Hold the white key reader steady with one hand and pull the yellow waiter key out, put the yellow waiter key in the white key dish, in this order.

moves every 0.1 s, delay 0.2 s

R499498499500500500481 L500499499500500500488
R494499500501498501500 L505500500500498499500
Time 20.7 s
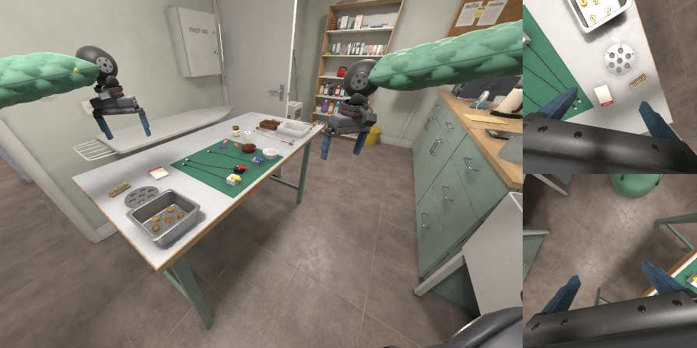C534 R565567377500600500403500475110e661483298 L384560400500600500403500475110e329524287

R485501502502496502462 L514502501499496498476
R475503506502493504500 L524505503499494498500
R466505509503491506475 L533508506498491497488
R459509511505489507500 L540511507497488496500
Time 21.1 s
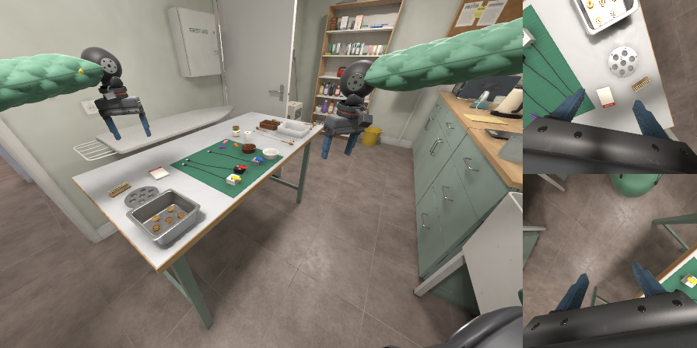C534 R560567378498600502404498470072e659482300 L389561401502600499404501471086e330525289

R455510511506488508482 L543513508497487495488e518504526
R454511511506487508500 L543516507497487495500e519504526
R454513511507487508500 L543517507497488496500
R454514511508487508500 L543519507497488496500
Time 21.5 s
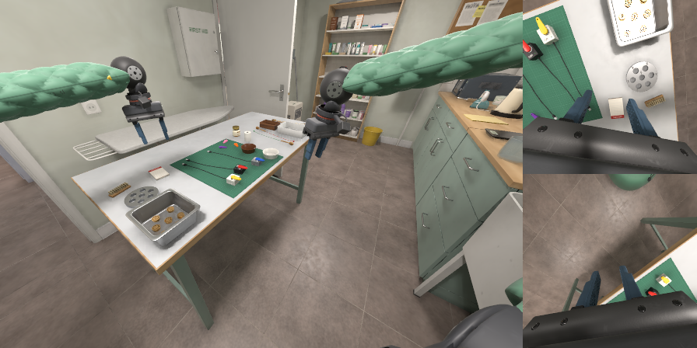C534 R542572383487599507412491454035e652481310 L407567404508600495411505454062e336526297

R454515511508487508500 L543519507497487495500
R454516512508488508500 L541521507496487495500
R455517512508488508500 L540522507495487496500e523513527
R455517511509487507500 L541524507495487496500e524514527
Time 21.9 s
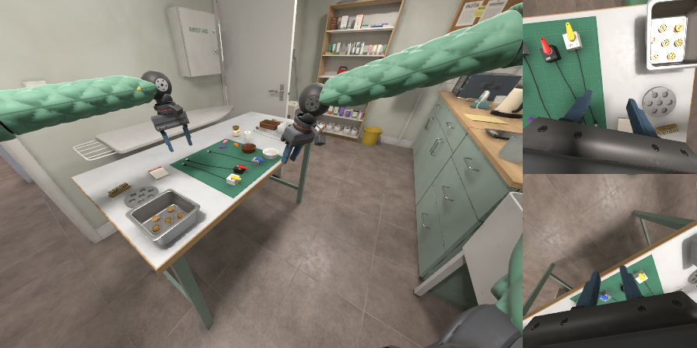C534 R523579389475596513423488437035e642481323 L426576408515599492422507437062e343529307

R458518511510488507500 L539523507496488496500e522515524
R456519511510488507500 L540524505496488496500e523517524
R457520511510488507500e472521536 L539526505495487497500e524518523
R461519510510490506500e478528535 L534524505495488497500e522518521
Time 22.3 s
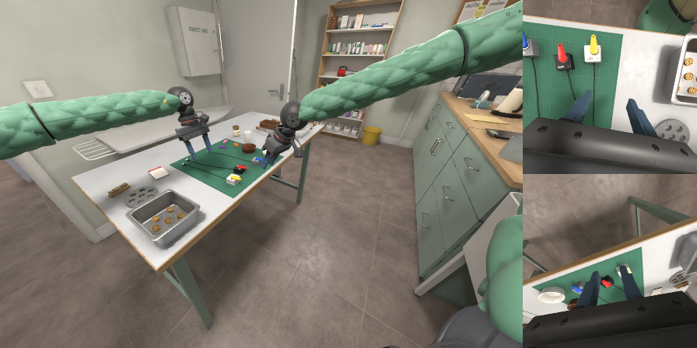C534 R503588394462590520438491422035e631482335 L444587411523597488436505423062e352533317

R466518509509491505500e477522530 L531523503496490497500
R474514507508493504500 L523518501497492498500
R481509504506495503500 L515512499498495498500
R489503502503497502500 L508506498499497498500
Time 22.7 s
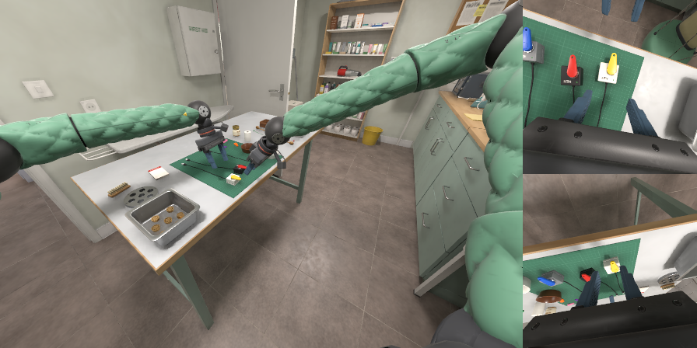C534 R487597399452584525451497413035e620489347 L459598413528595485451501413062e360539324

L503501499
R499499499 L500498500500500500500
L500498499
hold
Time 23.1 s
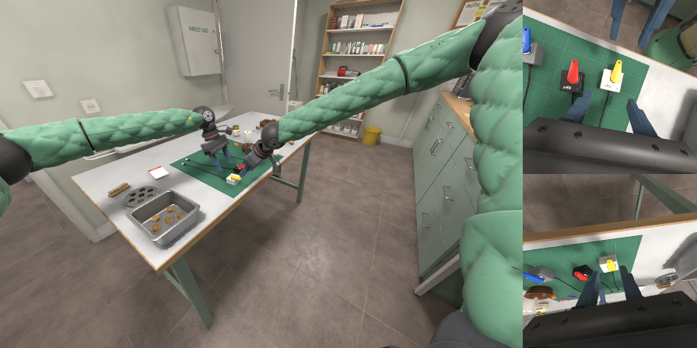C534 R484599400449582526454500411035e616490351 L462601413531594484454500411062e362542326

R499499499501500500500
hold
L498497498
hold
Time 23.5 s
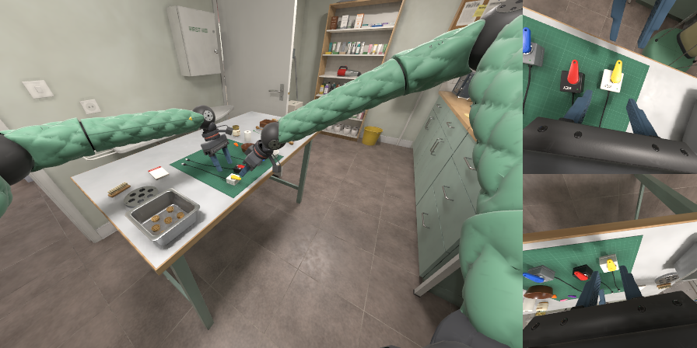C534 R484599400449582526454500411035e616490351 L462601413530594484454500411062e362542326

hold
hold
R499500499 L502505497
R498501500 L505512495
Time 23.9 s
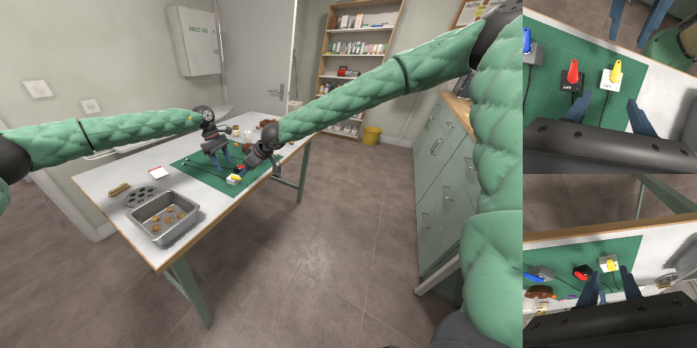C534 R484599400449582527454500411035e616490351 L462601413530594484454500411062e362541326

R496503500 L507518494
R495505500 L508520495
R495506500 L507519495
R495506500 L506516495500499500500
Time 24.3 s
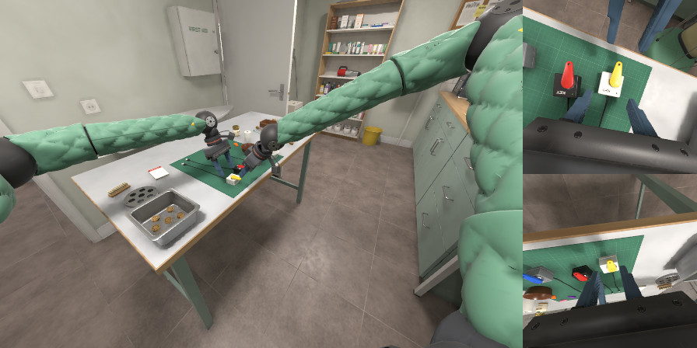C534 R482601401449582527454500411035e614491352 L465608411530594484454500411062e363545327

R495506500 L503511496e506507505
R494506501 L502507497
R494505501 L501503498
R495506501 L500502499500500500460
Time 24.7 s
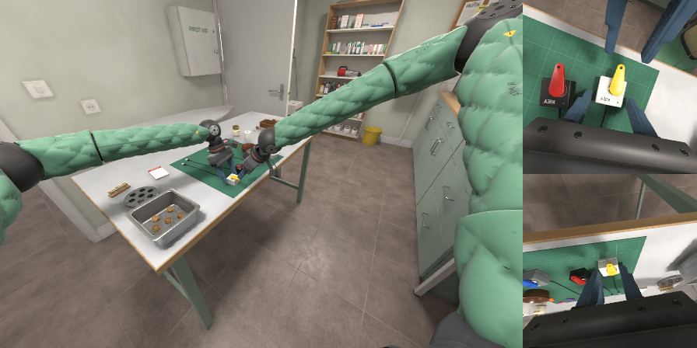C534 R481604402449582526454500411035e612492354 L467614410530594484455500411062e363548327

R496505501500499500500 L500500499500500500460
R496505500 L500499499500500500460
R497503499 L500499499501500500460
R497501499 L500499499501500500490
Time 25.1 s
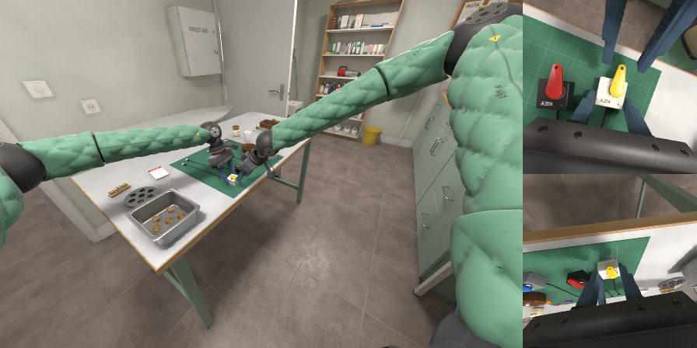C534 R479607403449582526455500411035e609493356 L467615410530594484455500411044e364548327

L499499499500500500490
L499499499500500499490
hold
hold
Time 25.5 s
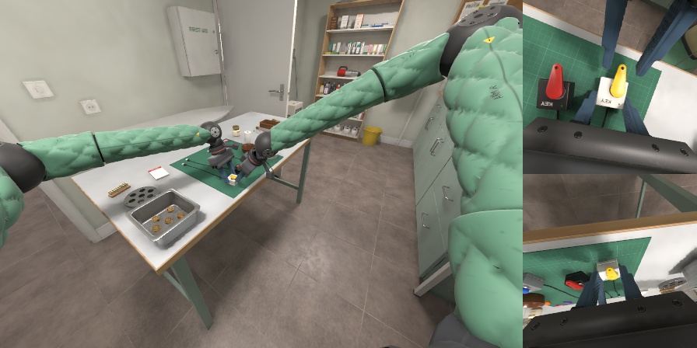C534 R478608403449582526455500411035e608494357 L467615410530594484455500411044e364548328

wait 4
R499498497
hold
hold
hold
R496504500
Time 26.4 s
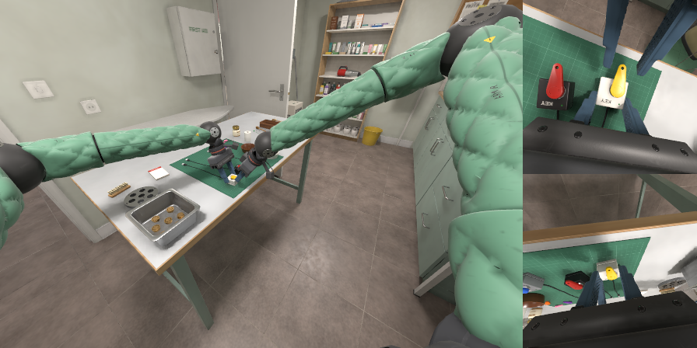C534 R478608403449582526455500411035e608494357 L467615410531594485455500411044e363548327

R493509501500499500500
R494509501
R496506501
hold
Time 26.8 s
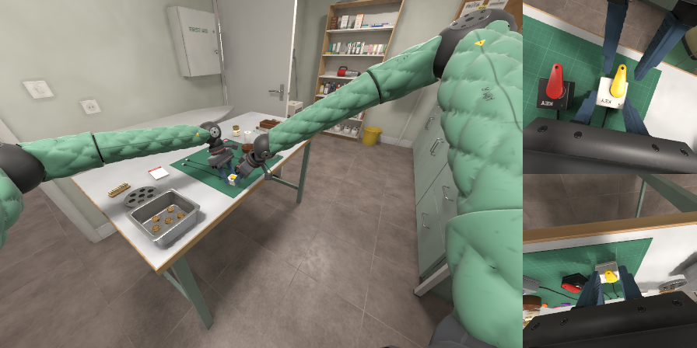C534 R476611404449582525456500410035e606495358 L467615410531594484455500411044e363548327

L500499498
hold
R500499498500500500465
L500499499500500500500
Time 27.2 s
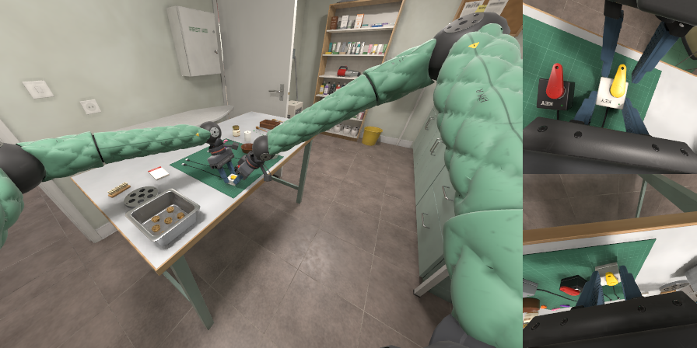C534 R476612404449582525456500410035e605496359 L467615410531594485455500411044e363548327

hold
hold
hold
hold
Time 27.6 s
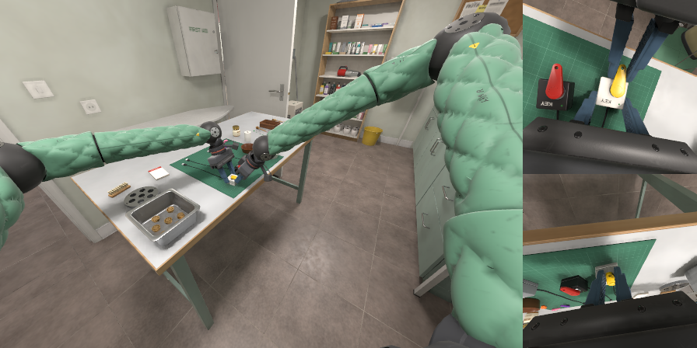C534 R476612404448582525456500410016e605496359 L467615410530594484455500411044e364548327

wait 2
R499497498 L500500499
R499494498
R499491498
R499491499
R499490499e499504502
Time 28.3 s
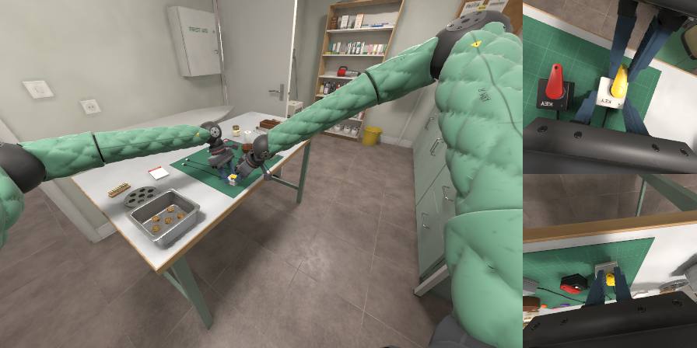C534 R476610404448582525456500410016e605495359 L467615410530594484455500411044e364548327

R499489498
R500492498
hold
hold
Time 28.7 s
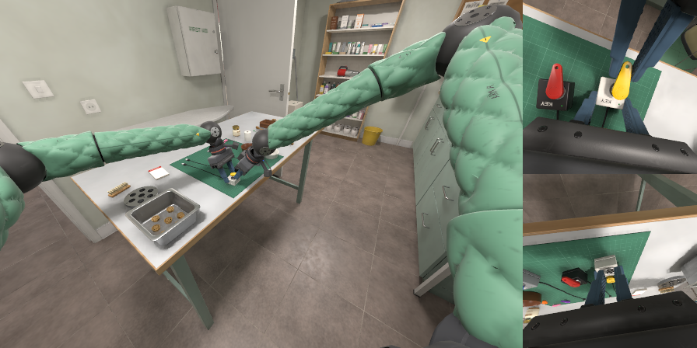C534 R476606404449582525456500410017e606494357 L467615410530594484455500411044e364548328

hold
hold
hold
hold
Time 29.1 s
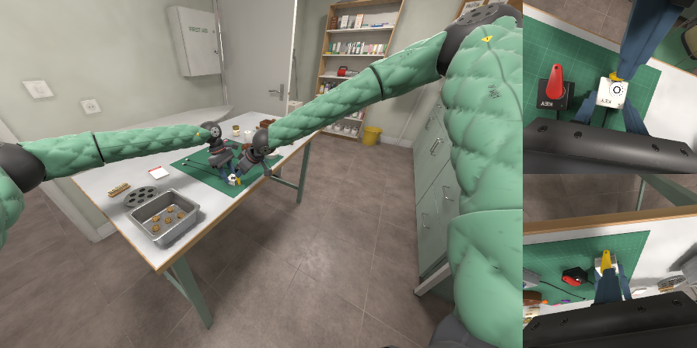C534 R476606404448582525456500410000e607493357 L467615410530594484455500411044e364548328

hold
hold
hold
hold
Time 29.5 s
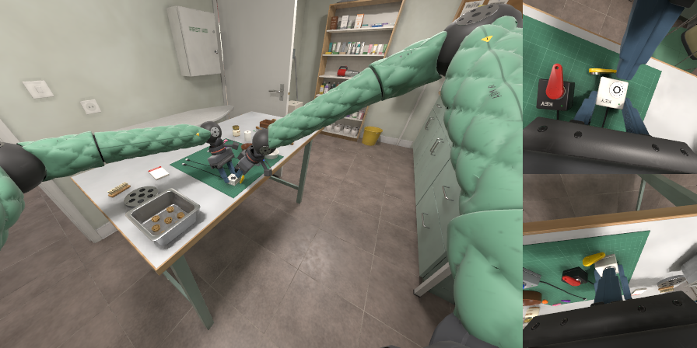C534 R476606404448582525456500410000e607493357 L467615410530594484455500411044e364548328

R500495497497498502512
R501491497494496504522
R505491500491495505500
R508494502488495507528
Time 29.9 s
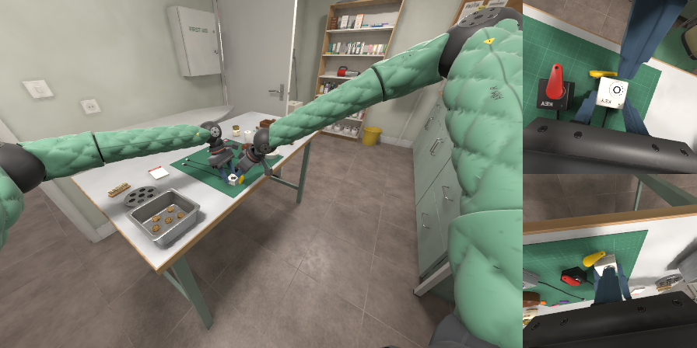C534 R476605404446582522457496410000e608494357 L468615410531594484455500411044e364548328

R509497505488494508500e530556508
R509499507488494508500e521548507
R507500506488494508500e510536507
R506502506488494508500e499520507 L499500498
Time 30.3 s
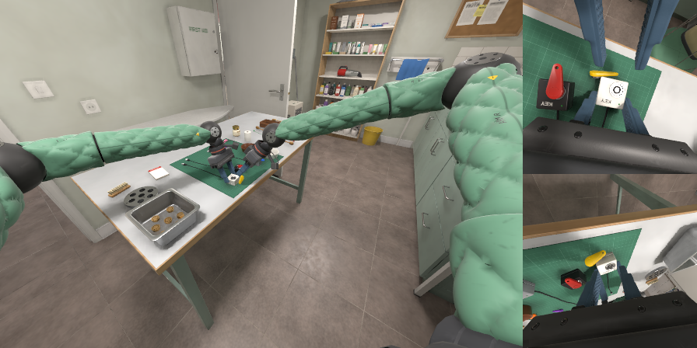C534 R479603406437578503467477409034e622511358 L467615410530594484455500411044e363548327

R504503505490494508500e492510508
R502504504491495507500e489507509
R500504501493497505500e488507509
R498503500496498504500e488505508
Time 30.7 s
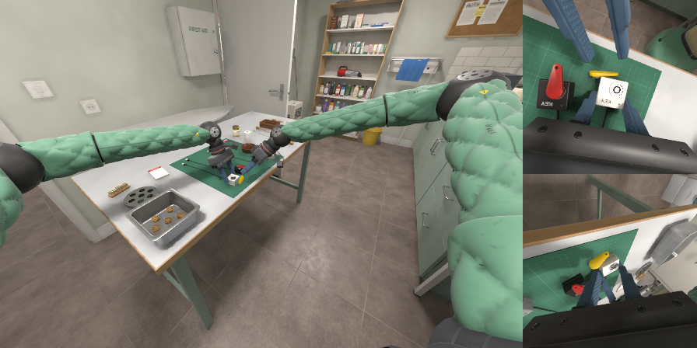C534 R482605409429569485478458412034e624519359 L467615410531594485455500411044e363548327

hold
L500500499
hold
hold
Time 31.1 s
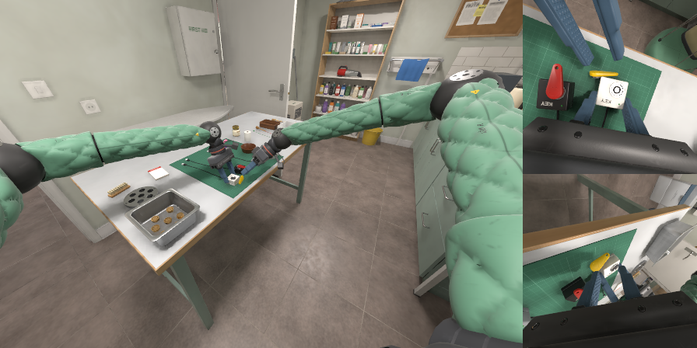C534 R482606409426564479483452414034e622519360 L467615410531594484455500411044e363548327

hold
hold
hold
R500498499 L499500499
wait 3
R500498499502498499496 L499500499500500500518
R501498500506496498500
R501497500510493497500
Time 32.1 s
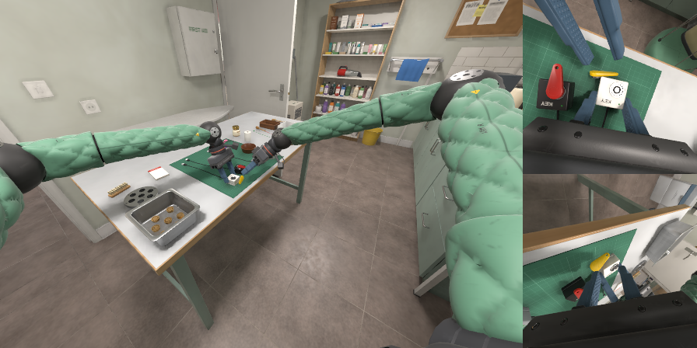C534 R482606409426564479483453414034e622519360 L467615410531594484455500411044e363548327

R501497499512491497500 L500499498
R501496499513490496500
R501496500514490496500 L499496499
R500496500514489496500 L496490500
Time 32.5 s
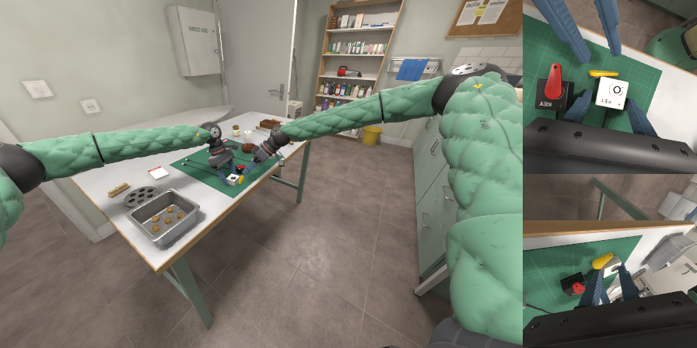C534 R483606410432570481492467406030e621516360 L467616410531594484455500411062e363548327

R499497500513488495500 L493482502
R499497500513488495500 L487474504
R499498500513488495500 L481468505
R498498500513488495500e482491505 L475466506
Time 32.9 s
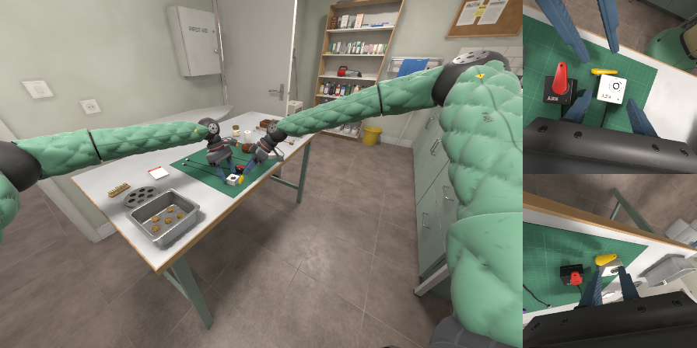C534 R483605410439578486507487401030e618510360 L465611411531594484455500411062e363547327

R497498501513487494500 L471466507
R497499501512487494500 L471471507e497490496
R498500501511487494500 L473475507
R499501501511487494500 L481482504
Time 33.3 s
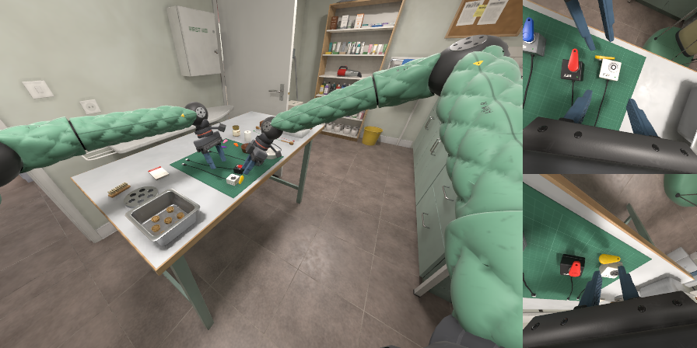C534 R482605411448585490526505404030e612504360 L454597415531594484455500411062e359541323

R498501500511486494500 L488487502
R498501500510486494500 L494492500
R498501500510486494500
R499501500510486493500
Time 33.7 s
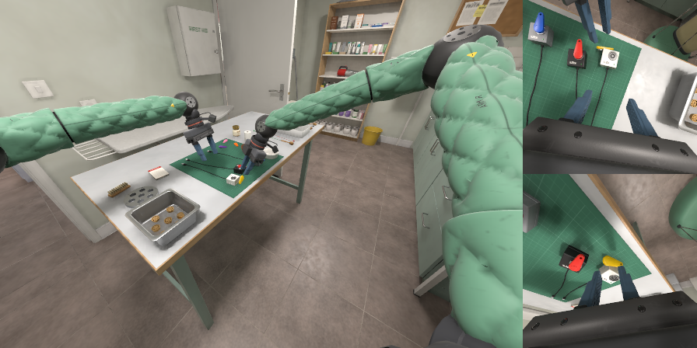C534 R482606412458590495547517413030e607500360 L447590417531594484455500411062e357537321

R499501500510485493500
R499501500509485493500e484504508
R499501500508486493500e488511510
R500502501508485492500e491516511
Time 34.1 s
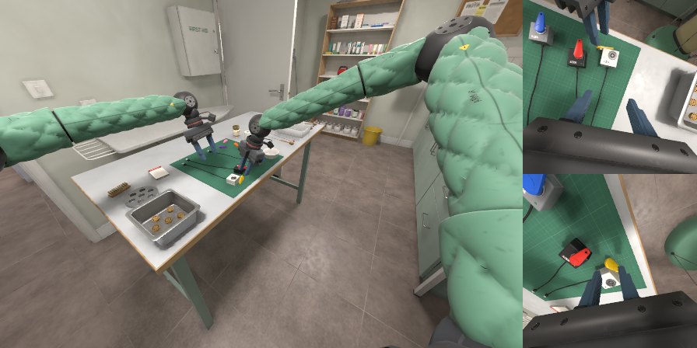C534 R482607412467595500567523429030e602497361 L447589417531594484455500411062e357537321

R500502501508485492500e492518511
R500502500507487493500e492516510
R500501499505489494500e493514509
R500500499504491495500e493514509
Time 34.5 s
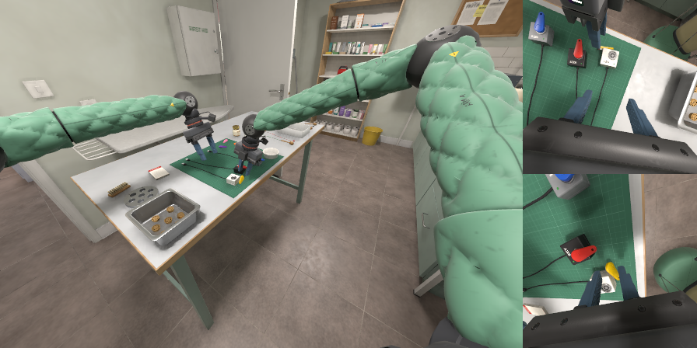C534 R482608413478597505583521448030e599500363 L447589417531594484455500411062e357537321

R500500499503494497500
R500499499
R500499499500499499500
hold
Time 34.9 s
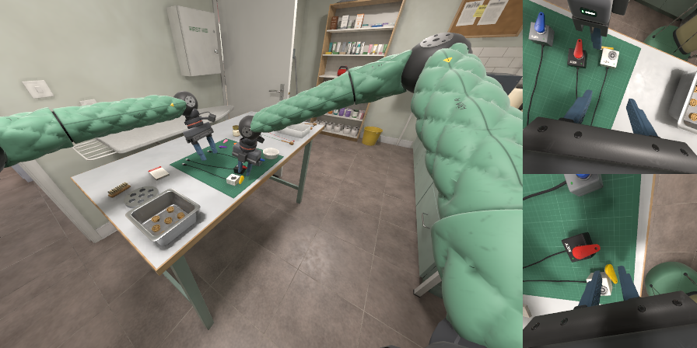C534 R482609413483598508590519460030e599503365 L447590417531594484455500411062e357537321

hold
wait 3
L501498499
hold
hold
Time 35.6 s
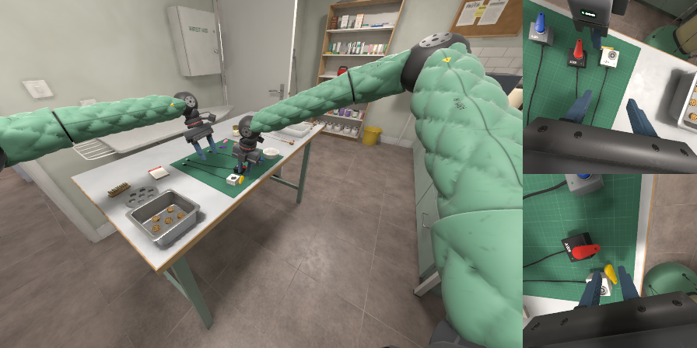C534 R482609413484598508590518460030e598502365 L447590417531594484455500411062e357537321

hold
R498504499e496514507
R497510500e495520510
R498513500e494520510
R498510500e494517509
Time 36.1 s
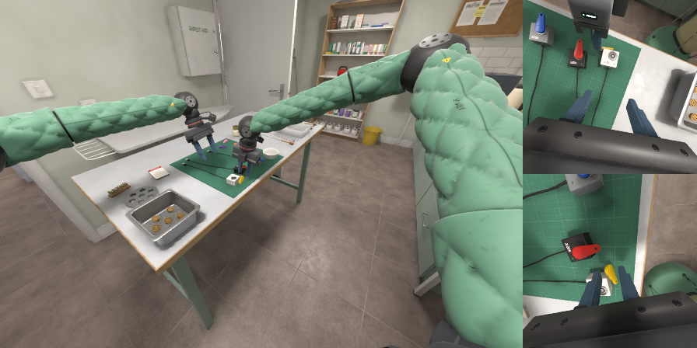C534 R481610413484598508590518460030e598503366 L447589417531594484455500411062e357537321

R498507499e494513507
R499504499e495512506 L500498498
R499501499
hold
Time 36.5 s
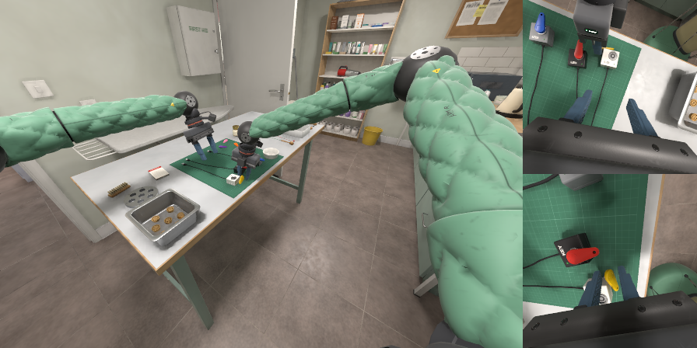C534 R481615414484598507590518460030e598508367 L447589417531594484455500411062e357537321

R500499499501500500495
hold
hold
R500498499500500500495
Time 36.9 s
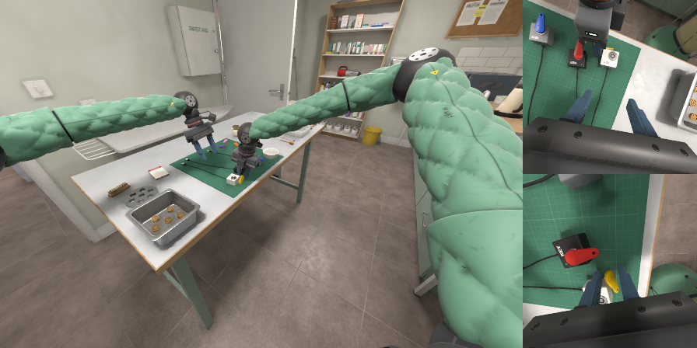C534 R481616414484598508590518460030e598509368 L447589417531594484455500411062e357537321

hold
R499498499500500500495
hold
R500499498500500500495
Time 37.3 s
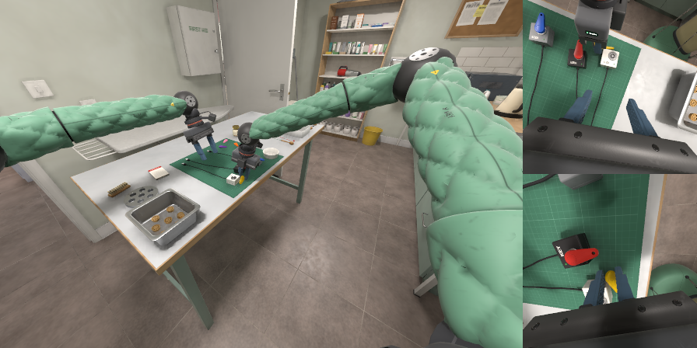C534 R481616414484598508590518460020e598509368 L447589417531594484455500411062e357537321

hold
R500499499500500500497
hold
hold
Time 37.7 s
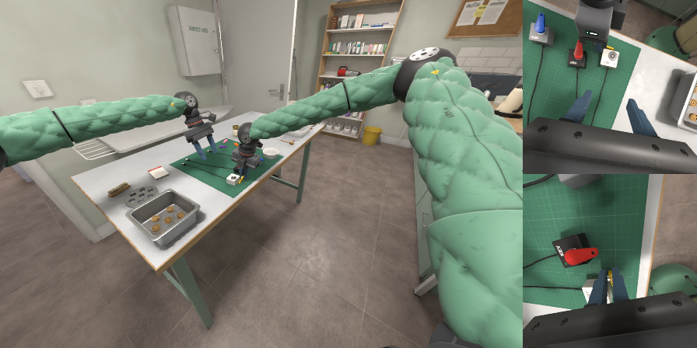C534 R481616414484598508590518460010e598509368 L447589417531594484455500411062e357537321

hold
R500494498
R501489498
R502483498
R503480497
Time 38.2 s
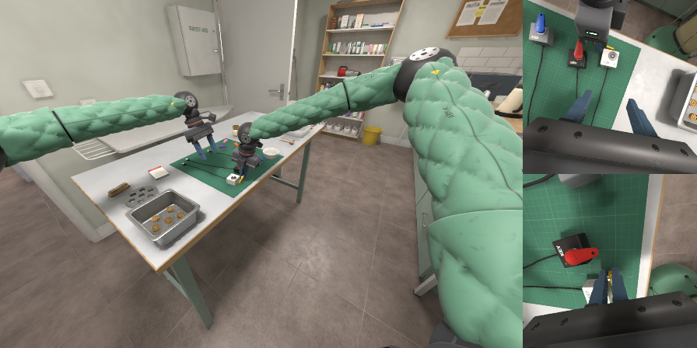C534 R481615414484598508590518460009e598508367 L447589417531594484455500411062e357537321

R504481497
R503483498
R501489499
hold
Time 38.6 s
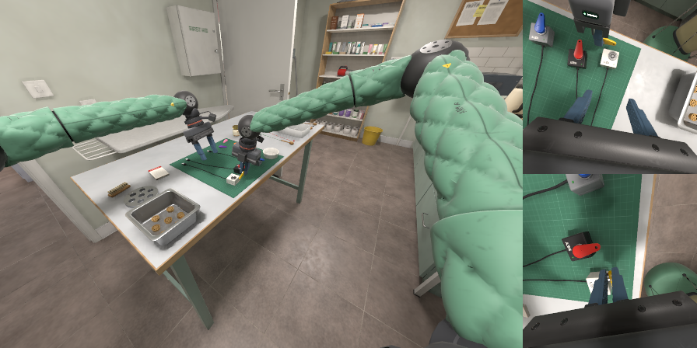C534 R482607413484598508590518460009e601504365 L447589417531594484455500411062e357537321

hold
hold
R506495505501500502500
R512492513502500504500
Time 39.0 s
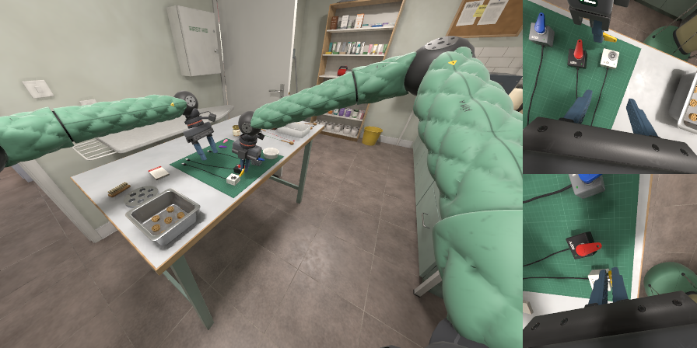C534 R482605413484598508590518460009e601504365 L447589417531594484455500411062e357537321

R518490522502500505500
R521490529502500506500
R524491535503500507500
R525493539504500508500e516515499
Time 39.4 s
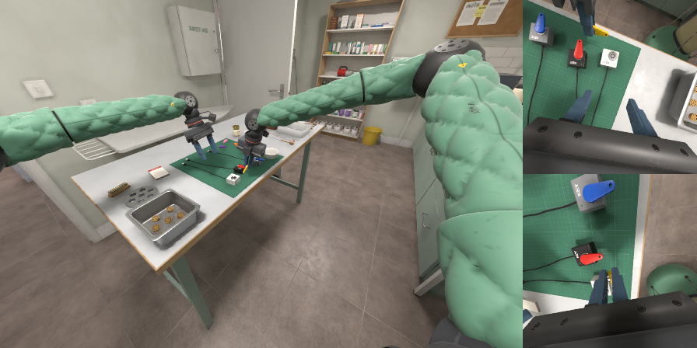C534 R487603419479597510589523461009e607506363 L447589417531594484455500411062e357537321

R524494540504501508500e510509499
R524494541504501508500e508513501
R523496541504500508500e503512503
R522498540503500507500e500514505
